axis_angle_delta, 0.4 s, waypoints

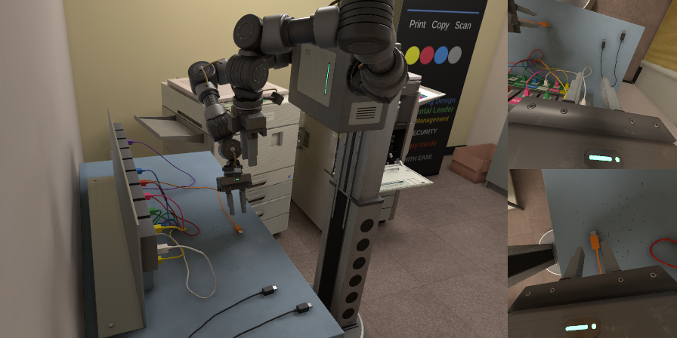R 399 53 73, -3 41 -91, 100 8 0, 32. L 480 320 392, -8 0 -100, 0 100 0, 32. Base. Camera 828 1154 789, -36 -83 -43, -93 37 6

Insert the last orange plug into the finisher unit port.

right position: 0.3 1.0 -5.7; rotation: 0.91 0.17 -0.37 0.2
left position: 0.0 -0.1 0.0
base: 0.0 0.0 0.0
